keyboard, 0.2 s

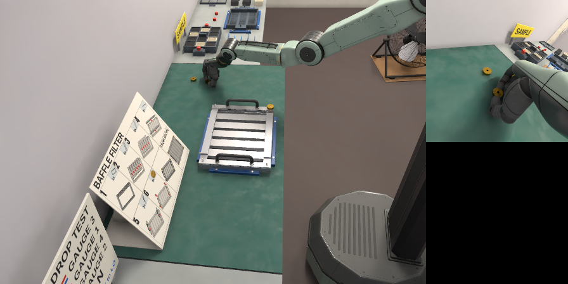R -80 979 1468, -20 98 -7, -37 0 93, 9, tips 23 35 128, 24 75 130, 8 52 85, -13 48 75. Base. Camera 976, -4 67 74, 100 6 0

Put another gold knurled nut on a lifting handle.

> r7 x9 index 0 -1 0 middle 0 -1 -2 ring 0 0 -1
